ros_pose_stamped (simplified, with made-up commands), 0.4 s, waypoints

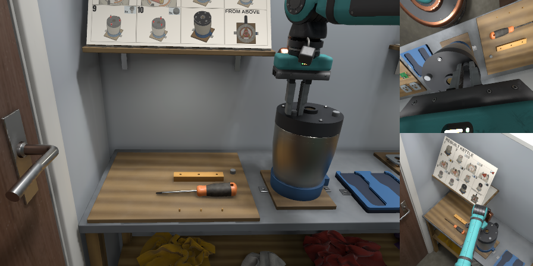R 387 291 242, 0 0 -100, -21 98 0, 15. Base. Camera -269 351 451, 89 22 -41, 25 -97 3
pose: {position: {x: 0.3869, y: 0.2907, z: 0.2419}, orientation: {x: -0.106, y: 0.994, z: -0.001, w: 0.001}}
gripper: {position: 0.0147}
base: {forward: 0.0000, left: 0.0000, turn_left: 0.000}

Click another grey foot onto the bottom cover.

pose: {position: {x: 0.3864, y: 0.2902, z: 0.2256}, orientation: {x: -0.106, y: 0.994, z: -0.002, w: 0.001}}
gripper: {position: 0.0064}
